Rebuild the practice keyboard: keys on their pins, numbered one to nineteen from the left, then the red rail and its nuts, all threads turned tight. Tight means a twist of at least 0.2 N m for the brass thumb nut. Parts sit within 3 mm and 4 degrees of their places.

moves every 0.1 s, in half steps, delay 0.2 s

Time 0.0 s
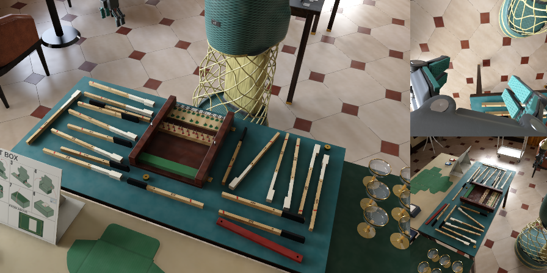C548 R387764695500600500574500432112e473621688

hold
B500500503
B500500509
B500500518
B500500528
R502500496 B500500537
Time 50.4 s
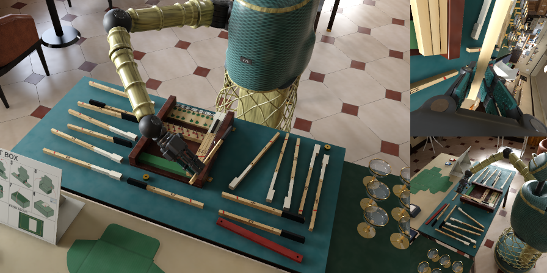C548 R496782464574551457544414474020e417707593

R471518482484504473500e485614521
R485528491491502485500e495576510
R498532496496502494500
R504530498
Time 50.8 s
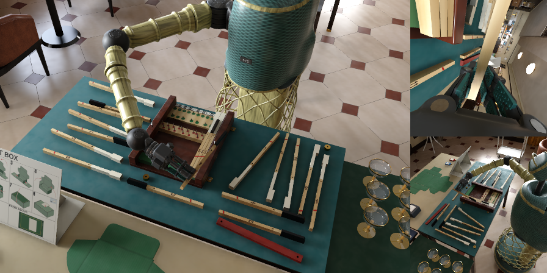C548 R488786459582527449522404486020e410736599

R502530500
R500530500
R500532500
R502530500
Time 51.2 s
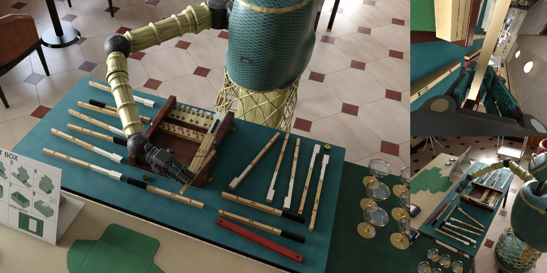C548 R488793459582526448522403486020e411742599

R502518500
hold
hold
hold
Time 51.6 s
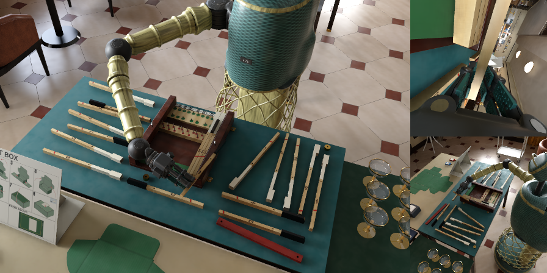C548 R489797459582526448522403486020e412744598

hold
hold
R502500500
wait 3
R496500502
R492500503
hold
hold
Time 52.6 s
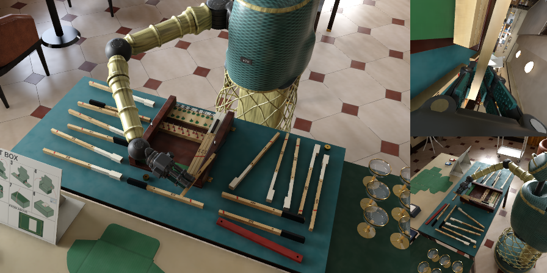C548 R488797459581526448521403486020e411744598

hold
R500500500500500500526
hold
hold
R502498500
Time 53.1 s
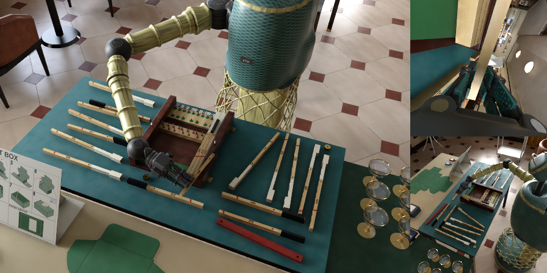C548 R487797459582526448521403486026e411744599

R500498502
R489496509
R477492514
R473480518
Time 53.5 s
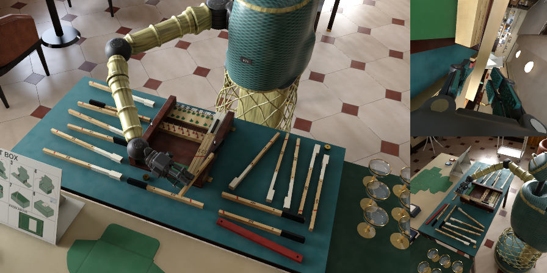C548 R487797459581526448521403486046e411744599

R477466516
R485444509
R498432504502500504500e493452508
R512440505509500515500
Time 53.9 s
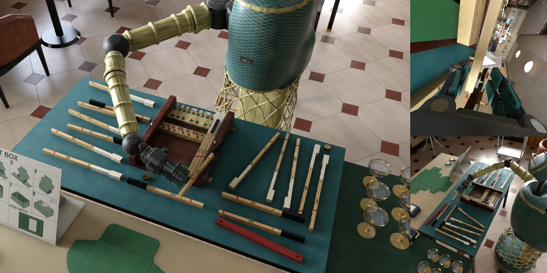C548 R482792463581526448521403486046e408739604

R519458509516500525500e509390487
R525476514522498532500e522372477
R525488514524500536500e536362468
R525494514523500538500
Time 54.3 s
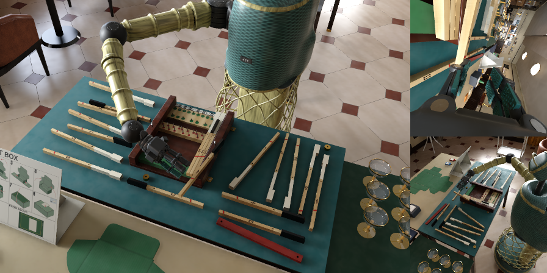C548 R484781464578536450530407480046e408725604

R527496516525500540500
R525494516527500542500
R525494518527500542500
R525494516527500542500
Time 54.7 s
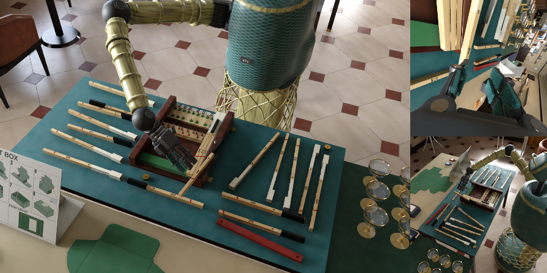C548 R490779468563567460556425464046e423686594

R525494516527500540500
R527492516527500542500
R529492516527500542500e642410448
R529492516527498540500e642430450
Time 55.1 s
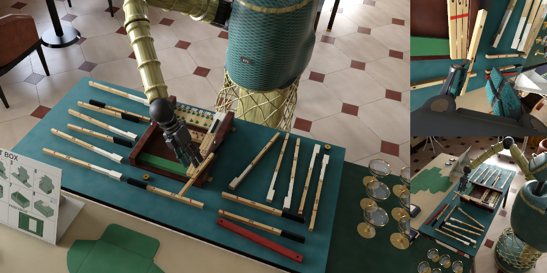C548 R495778472540588475574453452046e450660583

R527494516527500540500e648444452
R525504514523500538500
R523518512520500531480
R515534509515500519500
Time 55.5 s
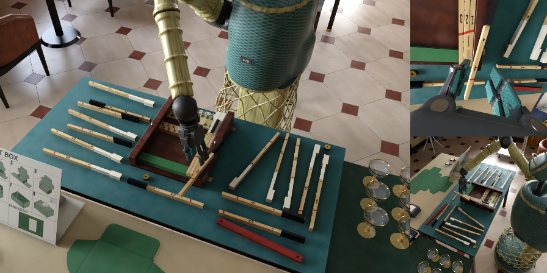C548 R500777475515598490583482447046e473649576

R508544503
R500534500
R502514500
hold
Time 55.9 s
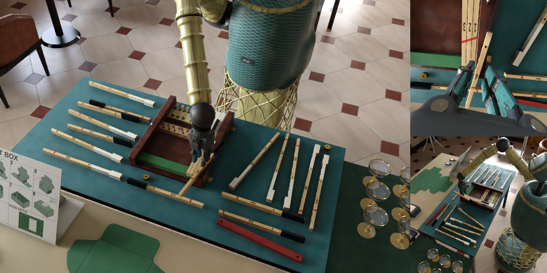C548 R503784477500600500584500446026e489650568

hold
R493518489498498500500
R487536479
R491544481
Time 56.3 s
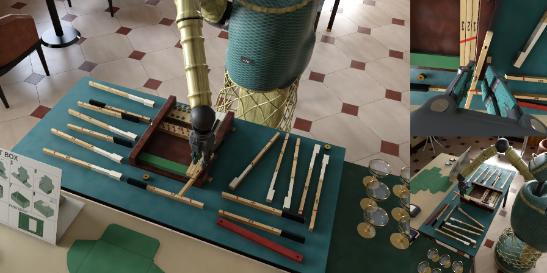C548 R503785477500600500584500446026e489650568

R497538492
R500520498
R500506500
hold
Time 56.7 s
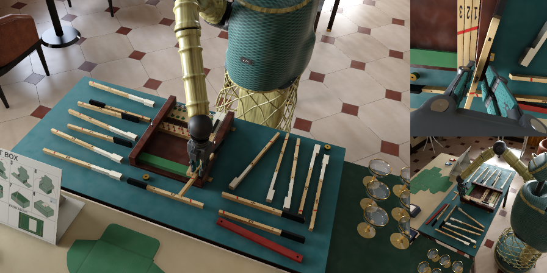C548 R501793473501600500585499447026e488656564

R500500500500500500474
hold
hold
hold
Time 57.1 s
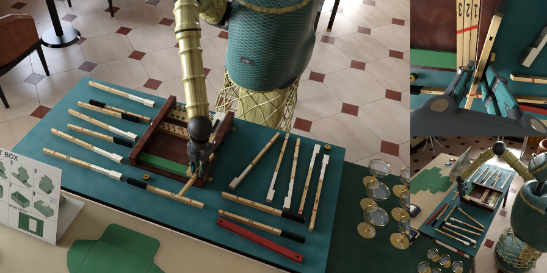C548 R501794473501600500585499447024e488657563

hold
hold
R500472500
R502446506500498500500e494470526
R500434536498494502500e489448545
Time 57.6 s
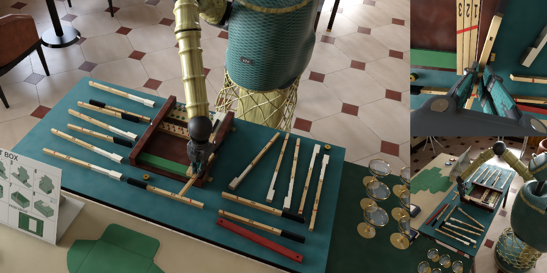C548 R501792473501600499585499447012e488655564

R497442572498490502500
R497464602498484502500
R496490616498482502500
R496514614498482502500
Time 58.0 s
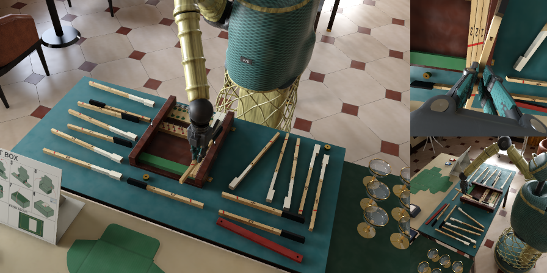C548 R501780487499600497588499453012e486642577

R495530598498484502500
R496544560500490502500e500496506
R498548524e499516482
R500534504
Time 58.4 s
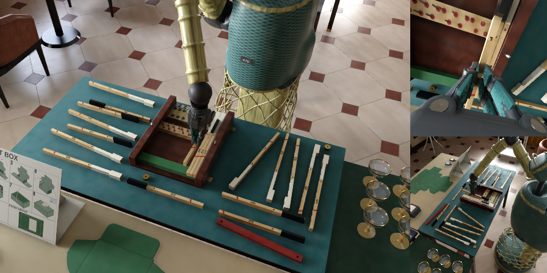C548 R500786507498600494593499463012e485635585

hold
hold
hold
R502510500
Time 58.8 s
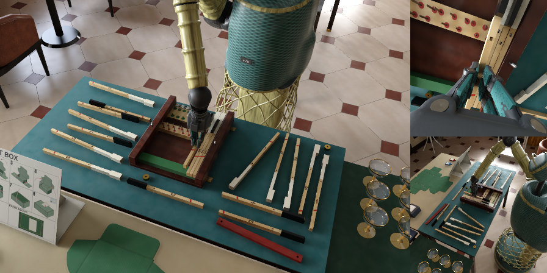C548 R500790507498600495593500464012e485637582

R502518500
R500520500
R500516500
R500510500
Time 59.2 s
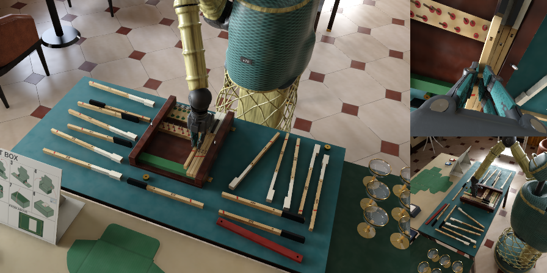C548 R500793507498600495593500464012e486639580

hold
hold
hold
R502508500
R502516500500500500510
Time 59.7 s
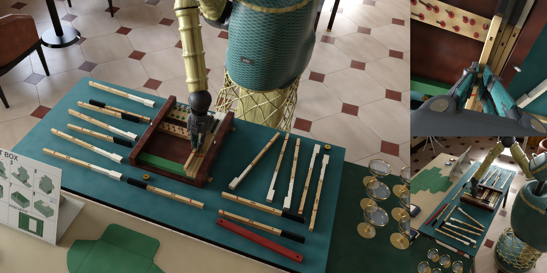C548 R500794507498600495593500464012e486639580

R500512500500500500507
R500504500
hold
R500496500
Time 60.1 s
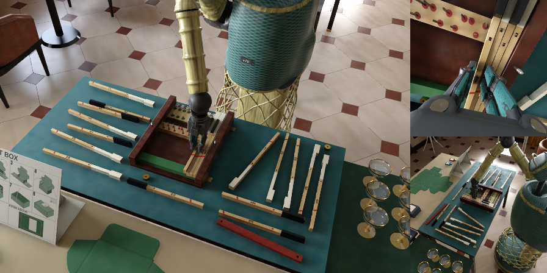C548 R500797507498600495593500464019e487640578

R500476500
R502452500
R502440502
R500444500e487476537
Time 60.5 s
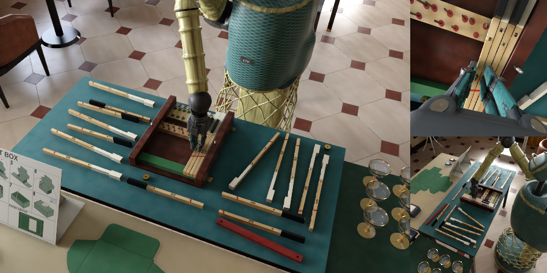C548 R500795507498600495593500464019e487639579

R500468500
hold
hold
hold
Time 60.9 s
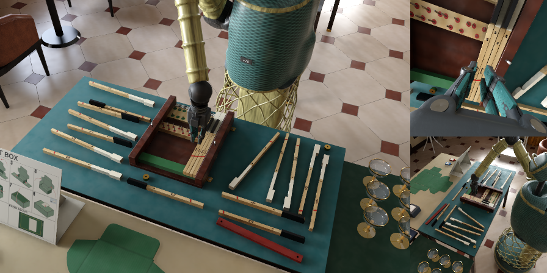C548 R500784508498600495593500464019e485634586

B500500501
B500500511
B500500528
R504500498 B500500544
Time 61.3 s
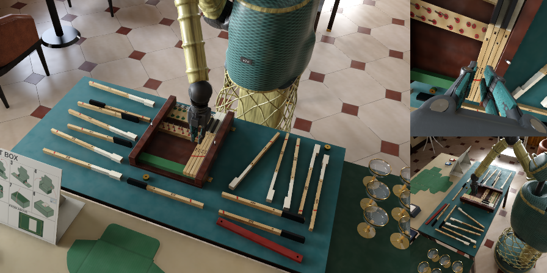C548 R500784507498600495593500464019e486634585

B500500555
R504500498 B500500559
B500500553
B500500541
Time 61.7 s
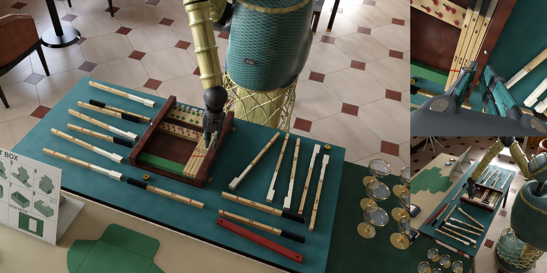C548 R521784497499600495597500477019e497634571

R498498502 B500500522
R496498502
R494498502
hold
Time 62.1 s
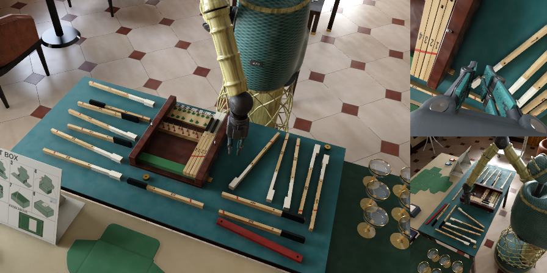C548 R537784492499600495599500487019e504634565

hold
hold
hold
R521500491500502500507
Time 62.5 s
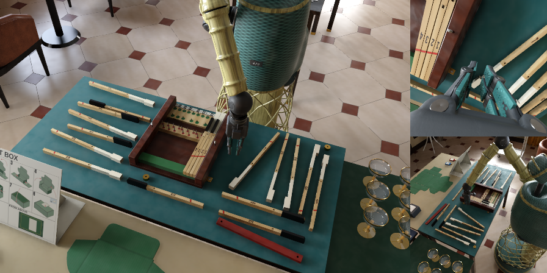C548 R537784492499600494599500487019e503634565

R546500479500504500500
R573500465502506500500
R593500456502508500500
R604500451502508500500e567528462
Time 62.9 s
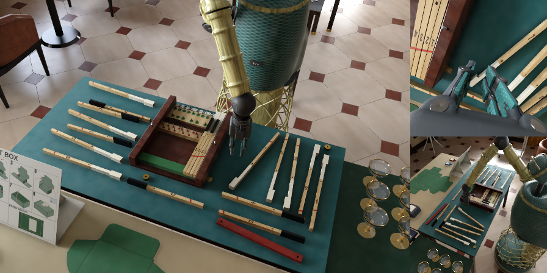C548 R541784490499600495599500486026e506635564

R608500449502508498500e565534462
R610500449502510498500e569536465
R612500450500510498500e572538467
R610502449500508500500e563544464
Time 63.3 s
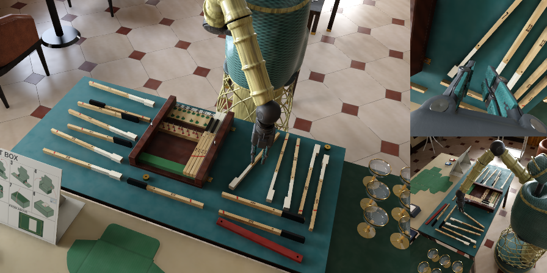C548 R562784480499600497598500480026e521641556

R610502449500508500500e539556457
R604506451500508498500e518566449
R599510453500508498500e508578444
R597518455500508498500e506590440
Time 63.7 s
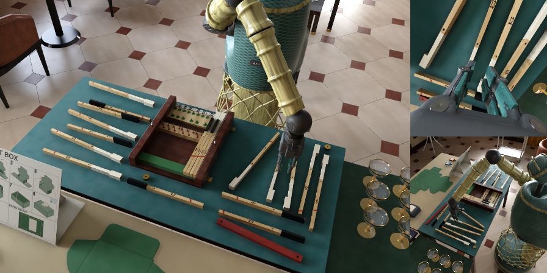C548 R590784468499600499596501472026e535655545

R591526456500508498500e508598442
R579538461500508500500e506606444
R566552468500506500500e505606452
R541558481e506582466
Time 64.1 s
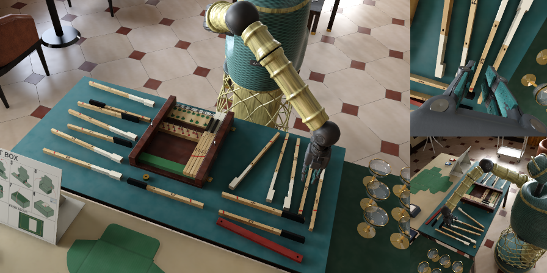C548 R608788459499600500594501467026e537670535

R519552491e499556480
R504530498e495528490
R500510500498500498500
hold
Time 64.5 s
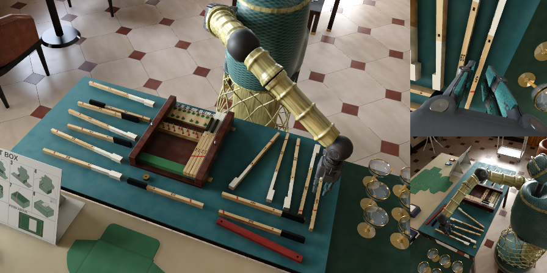C548 R618799455499600501593501464026e538689527

hold
R497516492
R495534484500502500500e495540488
R497542486e487552483
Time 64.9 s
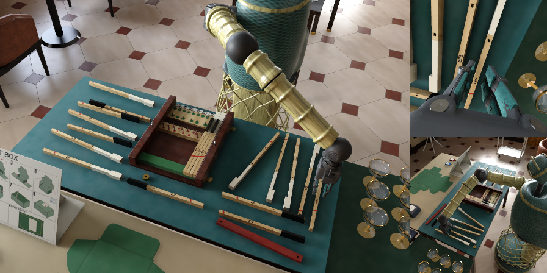C548 R618800455500600500593500464026e538690527

R499538492e491538489
R500520498498500500500e498518494
R500506502
hold
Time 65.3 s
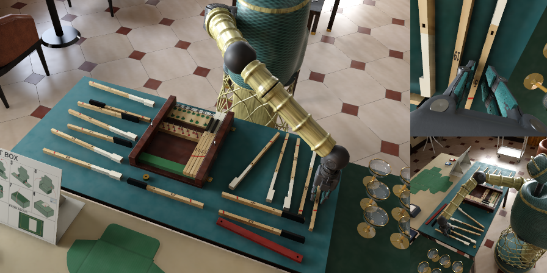C548 R617809452500600501593500463026e537700524

R498500500500500500474
hold
hold
hold
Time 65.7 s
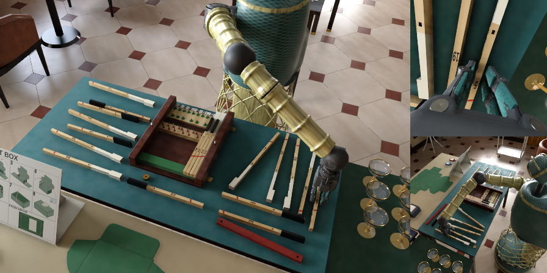C548 R617809452500600500593500463025e536700524

hold
hold
R500474500
R496448502
R483422509e473448514
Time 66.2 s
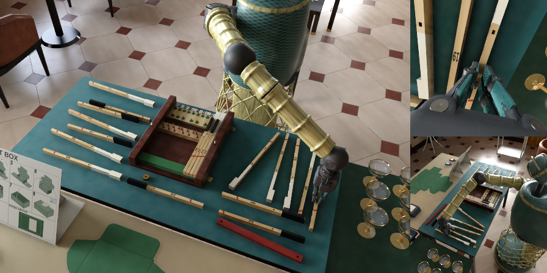C548 R617807452500600500593500463012e536698524

R467408518500500500500e455434519
R442414530e434422526
R419428541e416422530
R406450550500500500500e408432532
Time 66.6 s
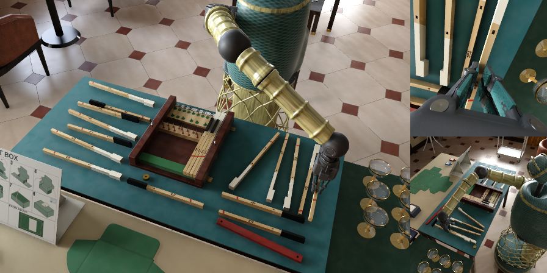C548 R612792454500600499593500463012e531689527

R398468553e403440535
R394482555e405450536
R388490554502500502500e405456540
R388498556e407462542
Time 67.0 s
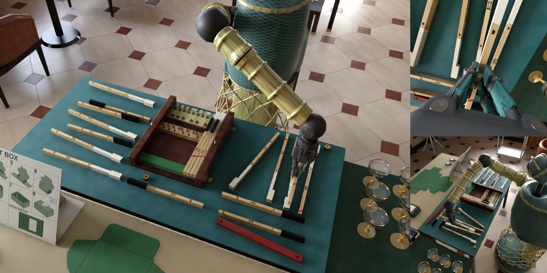C548 R592782465500600498593499463012e511673534

R390498557e409466546
R390500557500500502500e409470548
R392500555e410474550
R390500555e412476554
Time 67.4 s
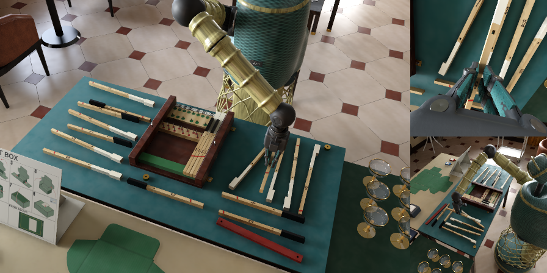C548 R565781478499600497593499464012e486662546

R390500557e414480560
R392500557500500502500e418482563
R392498555e417486565
R394500553e419490567
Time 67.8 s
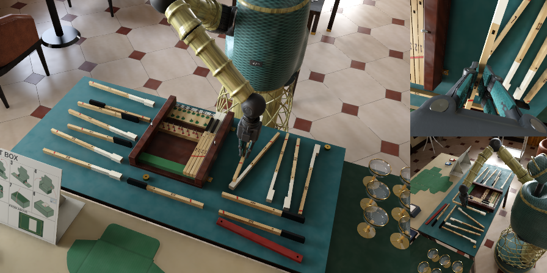C548 R541781490499600496593499464012e467657559

R398502553e423494567
R400504551e425496569
R400506551500500502500e429500569
R407510548e435506566
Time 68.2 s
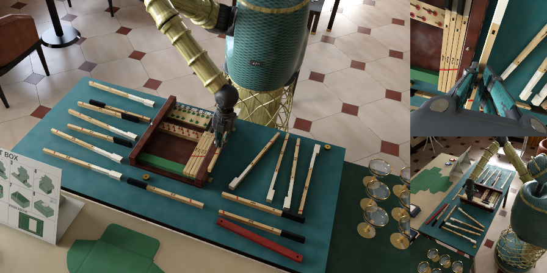C548 R518782501499600495593499464012e449655573

R415514542e442510560
R436524532e459512539
R460528521e477512518
R481518511500500502500e490506505
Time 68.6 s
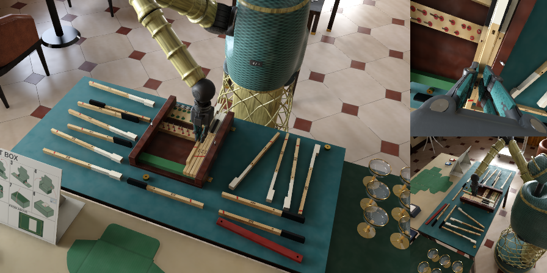C548 R502784509499600495593499464012e438657584

hold
hold
R500500500
hold
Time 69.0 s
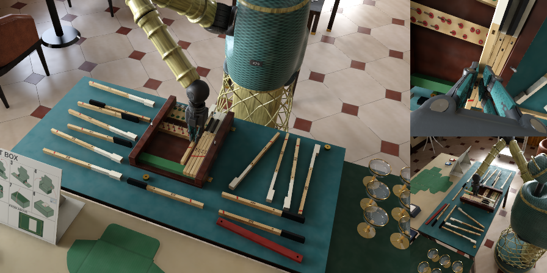C548 R498787511498600495593500464012e435658587

hold
hold
R500498498
hold
R502500498
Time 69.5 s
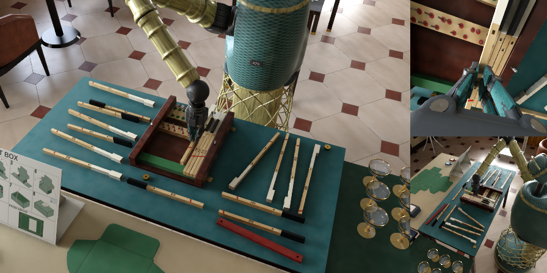C548 R498788511498600495593500464012e435658587

R502500500
hold
R500504502
R500510502500500498500
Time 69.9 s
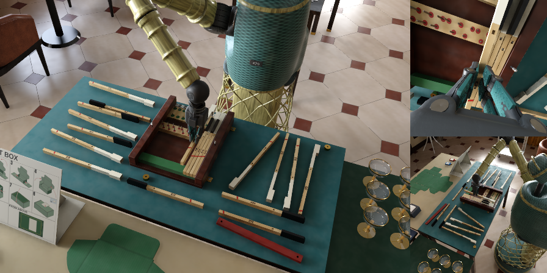C548 R498788511498600495593500464012e435658586

R500518500
R500522500
R500524500
R502520500
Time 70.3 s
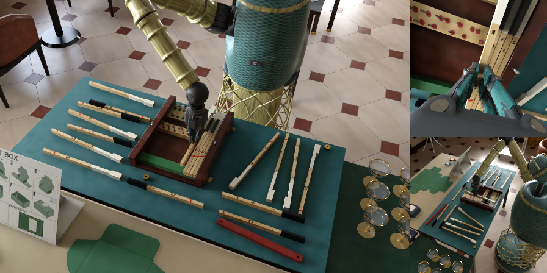C548 R498791511499600495593499464012e435660585

R502514500e498510494
hold
hold
hold
